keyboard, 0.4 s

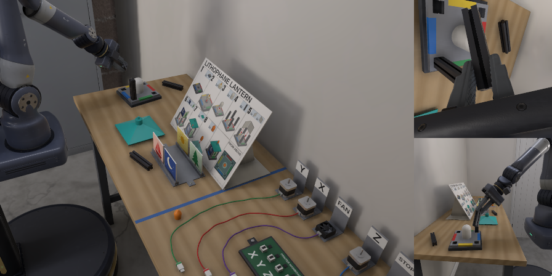R -316 686 1406, 47 74 49, 28 -65 71, 19. Base. Camera 850, 3 59 80, 100 -5 0

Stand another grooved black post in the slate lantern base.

> a9 f2 w16 k13 q14 l11 x10
